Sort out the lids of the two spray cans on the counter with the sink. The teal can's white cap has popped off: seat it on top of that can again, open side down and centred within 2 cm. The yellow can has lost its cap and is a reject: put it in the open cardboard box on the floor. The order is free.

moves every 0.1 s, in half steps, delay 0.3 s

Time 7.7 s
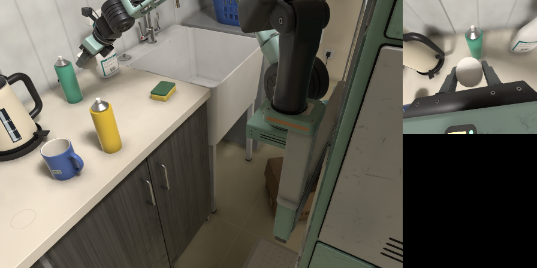C539 R395605492431568524533500594053e516533483

R483486515
hold
hold
hold
hold
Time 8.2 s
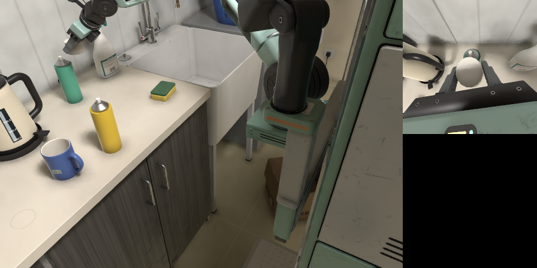C539 R384599503429568519526501596053e510546490

hold
R500500496
hold
R502498495
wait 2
R476498509
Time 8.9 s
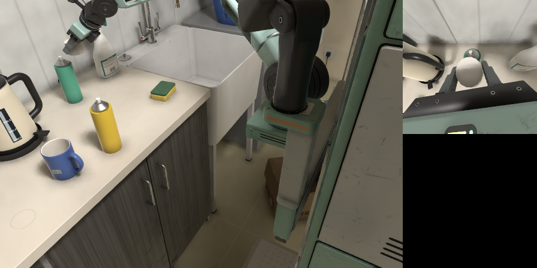C539 R384599502429568519526500596053e510545490

R447496518
R427496523
R423498524
R440512519
R462526513
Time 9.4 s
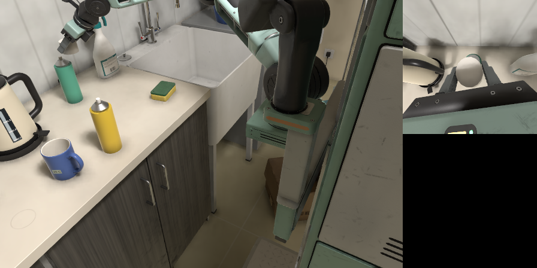C539 R377599505430569519526501596053e505550489

R483536506
R494538501
R501532497e500520509
R501526497e502518508
R501520497
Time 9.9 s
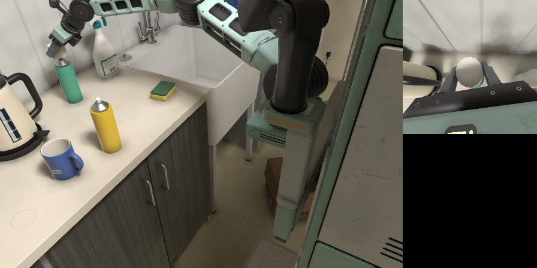C539 R366604509430568519526501596053e492562485

R501518497500498500500
R504520498
R504524498
hold
R501522497499500498490
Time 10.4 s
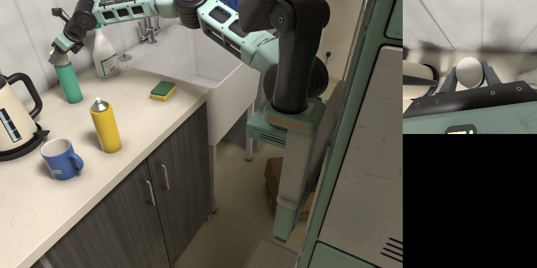C539 R365611509429568519526500597053e491565487

hold
hold
R502508499
hold
hold
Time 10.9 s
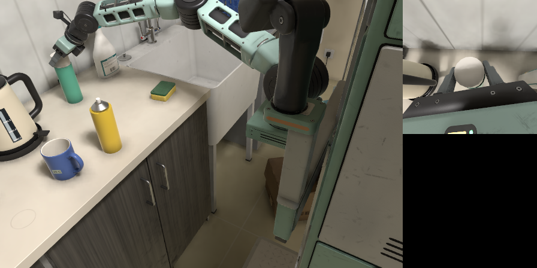C539 R365613509429567519526500597059e492566487

R501498497500500500500
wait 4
R501498497500500500531
hold
hold
hold
R504492498
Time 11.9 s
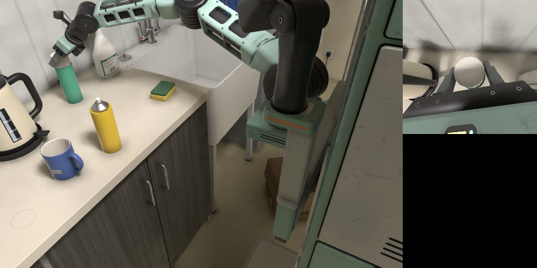C539 R365613509428567519526501597061e492566487

R515474495501500497500
R531452490500502496500
R547430474498502496500
R559426455497500495500
R566444432e557420494
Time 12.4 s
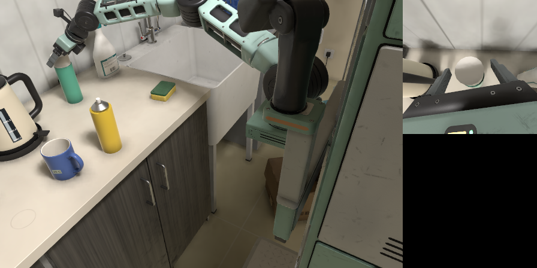C539 R367610509429568519526500597092e493564488

R568468414500500496500e555422486
R568484405499500494500
R567488401
R567492401497500495500
R567492401e538436458
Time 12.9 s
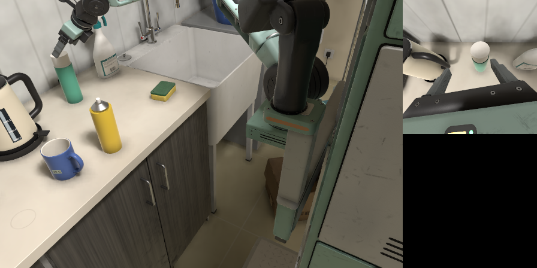C539 R383597493432571519526500596092e506544486

R566492399497500495500e535440457
R567490401e533444452
R568490398499500494500e534444445
R568490398e532448441
R566490399497500495500e532452441
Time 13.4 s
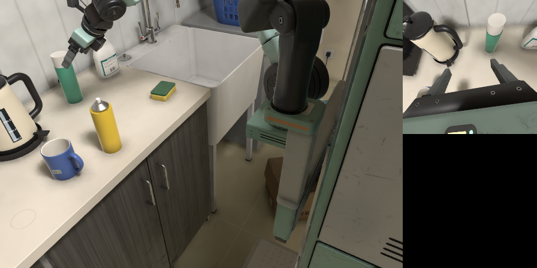C539 R400595468435574518527500596092e517526476

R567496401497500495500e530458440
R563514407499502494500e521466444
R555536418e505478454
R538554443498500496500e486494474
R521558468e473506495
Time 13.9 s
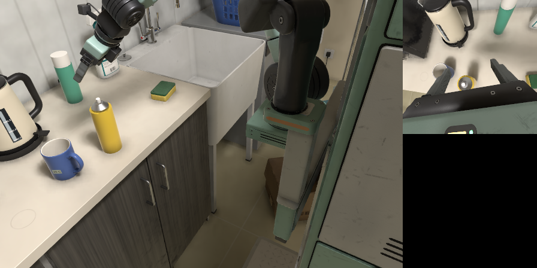C539 R416593445437576517527500596092e526512460

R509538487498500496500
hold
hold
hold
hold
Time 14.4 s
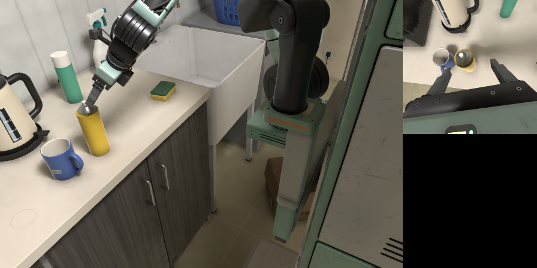C539 R425605433440578517528500596092e523511454

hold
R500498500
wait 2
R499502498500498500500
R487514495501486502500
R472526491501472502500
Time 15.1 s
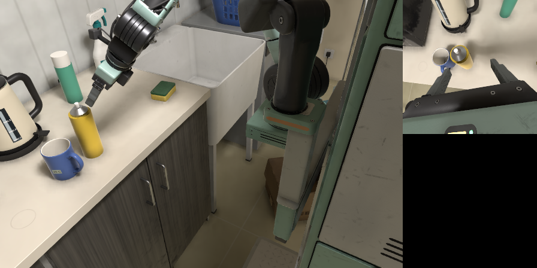C539 R425605433440578517528500596092e523511454

R462534489501464502500
R460536490500462504500
R463536491500462504500
R465536490499462503500e468548550
R464536488501462502500e466552546
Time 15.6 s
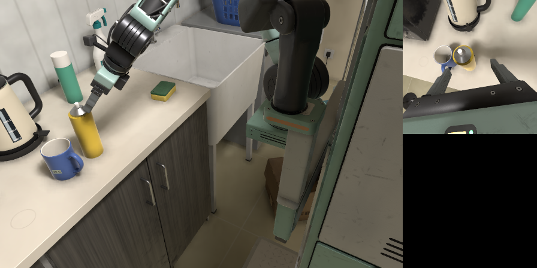C539 R419610432438578507511500599092e518516460

R466540489501464502500e466550540
R473538488499474503500
R477536493499488503500
R481536493
R486530493
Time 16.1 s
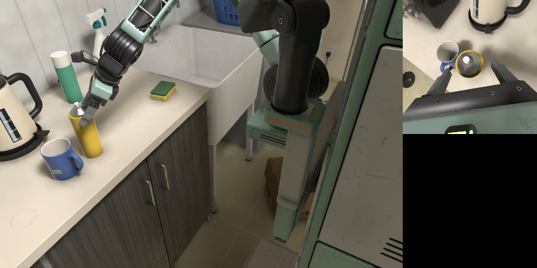C539 R410619430437577488481500598092e509528472

R492518497500500500500
hold
hold
hold
hold
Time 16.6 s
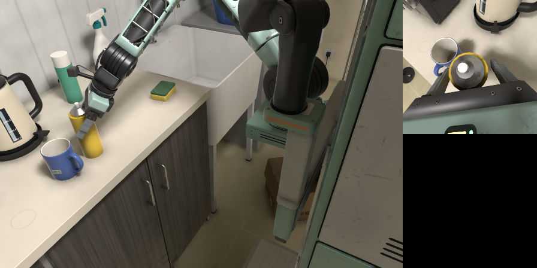C539 R405628428437576482472500596092e502536475

R501498497500500500460
R501498497500500500460
R502498499500500500460
R502498499
R502498499500500500460
R501498497500500500490
R501494497500500500490
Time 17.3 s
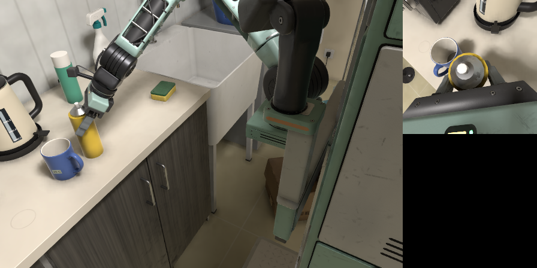C539 R405629428437576482472500596061e502536475

R501476497501504502490
R500450500501510502500e518468481
R501418502500518500500e531448468
R503394505500524500500e542440461
R505384515500528500500e550442461
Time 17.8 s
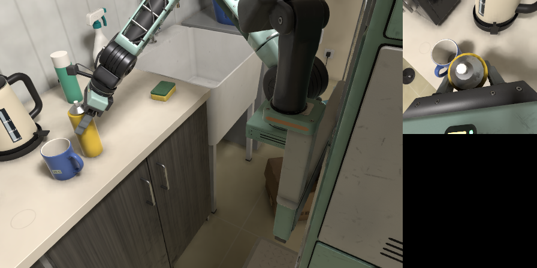C539 R405627428437576482473500596062e502535474

R509386533500532500500e555446466
R516406559501536502500e556456474
R524424581501538502500
R531454600500536500500
R533480610500534500500
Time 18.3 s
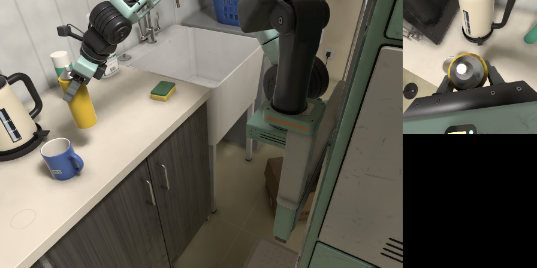C539 R406600434435576499498500600062e514521466

R533500615500532500500
R535508614502528499500
R538512612502526499500e525498511
R541514609501526502500e525498511
R547514606501528502500e524498509
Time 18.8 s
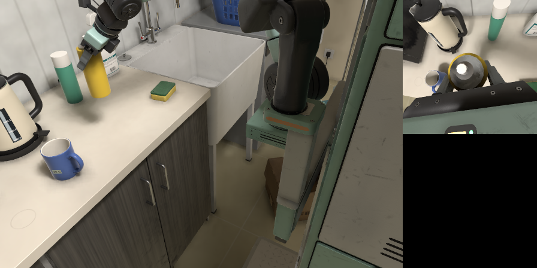C539 R413593461438576518529500596062e526514463

R553514606500528500500
R558512603502528499500
R561512600500528500500
R567512597500528500500
R571514593500528500500e524500509
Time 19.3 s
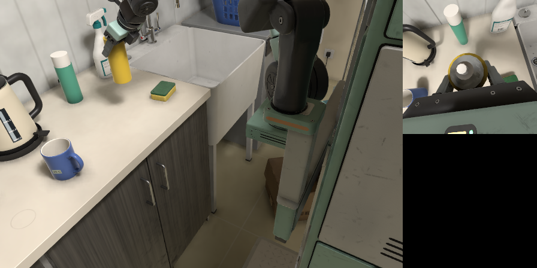C539 R425598490444576533551500586062e533514466

R577512590502528499500
R582512588502528499500
R584512582500528500500
R588512576500528500500
R591512573500526500500e527500505
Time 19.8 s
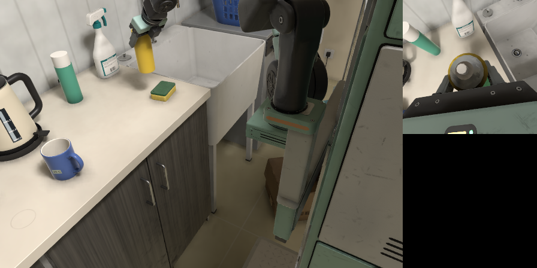C539 R443602516454576546571500570062e539513467

R597512572500526500500e528502507
R599514567500526500500e524500504
R601512561502528499500e522500501
R602512554502528499500
R606512553500528500500
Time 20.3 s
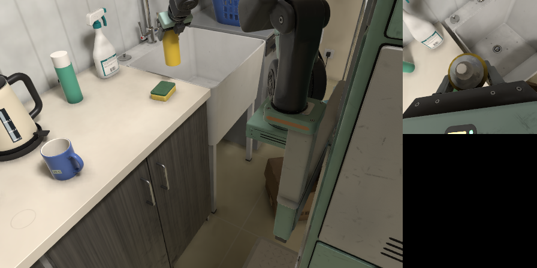C539 R467606537466576556586500551062e546512468

R606512548500528500500
R610512544500528500500
R612512537500528500500e528502503
R614512531500526500500e530502504
R614512527500526500500e528502503
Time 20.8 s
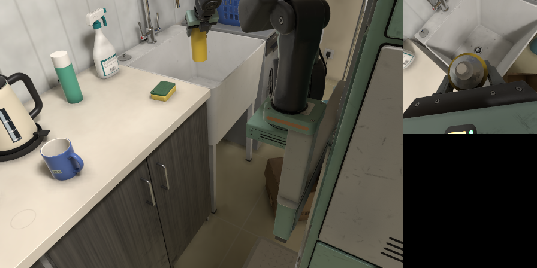C539 R494611552482576563596500528062e552512468

R617512525502528499500e527502501
R617512519502528499500
R619514514500528500500
R620512507500526500500
R617512501499526498500
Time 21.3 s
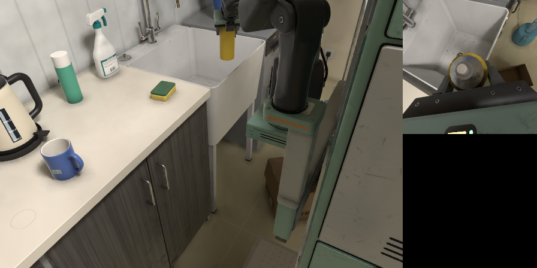C539 R520615560496576565600500506062e559513469

R618512494500528500500e534504498
R618514489500528500500
R620514482500528500500
R614512476500528500500
R616512469500528500500
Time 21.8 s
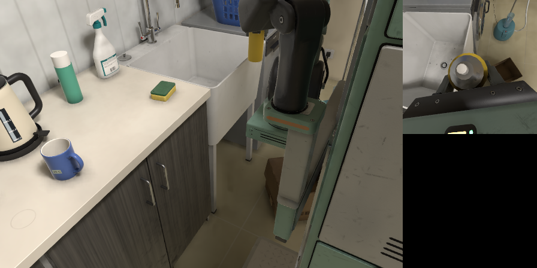C539 R555620562513576564598500479062e566513469

R617512466502528499500e537504490
R613516463502528499500e541508492
R612522462499528498500e540510497
R606532462499530498500
R603544466500532500500
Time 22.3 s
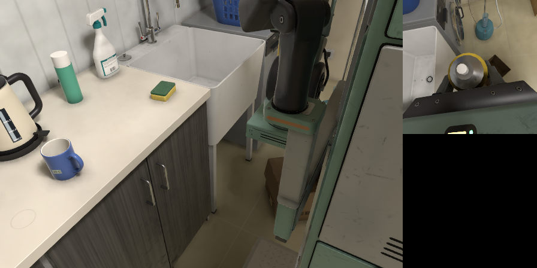C539 R585624556529576559590500455062e575514467

R595560472500532500500
R588572477500532500500
R569584483500532500500
R557594489500530500500e552578555
R543602498500530500500e548590562
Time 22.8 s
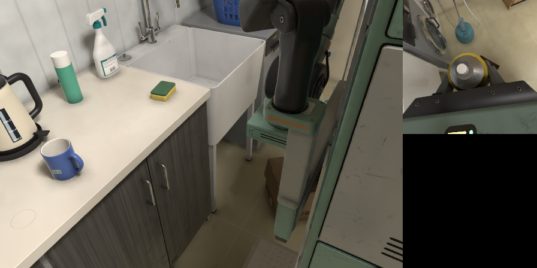C539 R610635548543576549576500435062e587520470

R533602500500528500500e538592559
R521586502500522500500
R512564501500516500500
R505530502
R500510500
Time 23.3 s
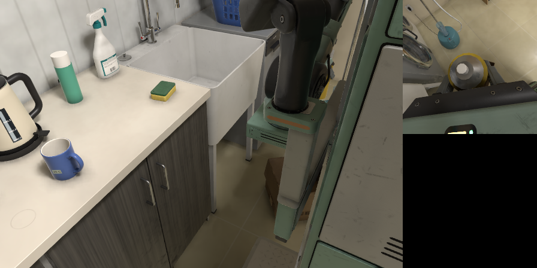C539 R626663547555576534553500415062e599541485

hold
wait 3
R497494499
hold
hold
hold
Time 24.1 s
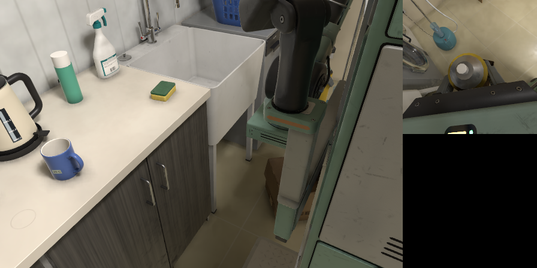C539 R627670547557576532549500413062e601549490

R499498498
R499502498e502506499
R501508497e501512497
R501516497e501520497
R498522496e499526498
R499528498e500532500
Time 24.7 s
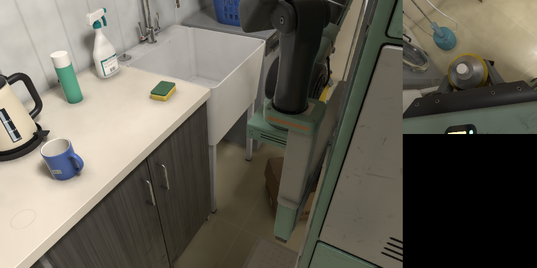C539 R627670548557576532549500413062e601550490

R499534498e500538500
R499540498e501544502
R499548498e500548504
R499548498e500548504
R499542498e500544500
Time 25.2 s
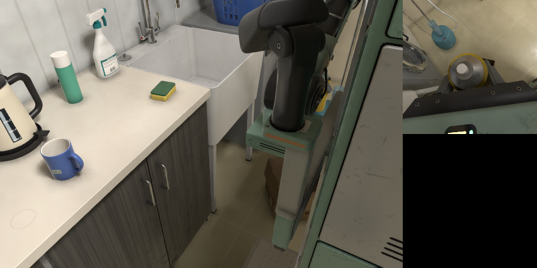C539 R627679548557576532549500413062e601557490

R499538498e499542498
R501538497e499542498
R500540496e500544500
R499540498e500544500
R499540498e500544500
